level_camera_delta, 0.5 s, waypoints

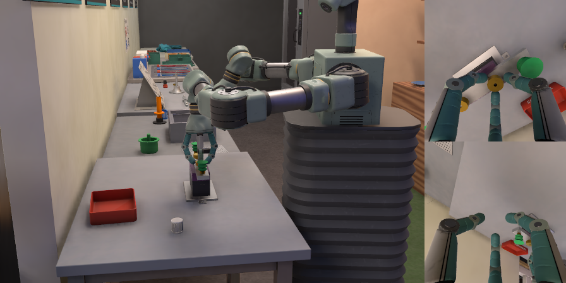R 1 390 1736, -41 91 -3, 22 7 -97, 43, tips 0 -30 147, 26 15 147, -26 15 147. L -42 459 1441, 1 99 -10, 5 -10 -99, 35, tips 0 26 147, 21 -13 146, -22 -13 145. Base. Camera 579, 0 27 96, 100 1 0

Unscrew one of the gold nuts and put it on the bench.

R500500500t500499499i500500500m500500500 L500498501502637485505t500502500i504498500m499499501 B500500500
